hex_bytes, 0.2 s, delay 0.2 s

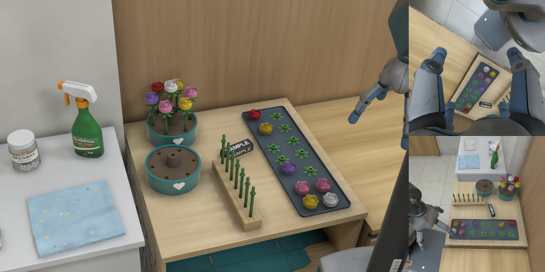R 454 755 1007, 0 100 0, -100 0 -4, 160, tips 0 -93 158, 93 0 158, 0 93 158, -93 0 158. Base. Camera 1059, 1 63 78, 100 -2 0

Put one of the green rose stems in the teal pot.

80080080080080080000080080080080080080080080080080080080088680184B
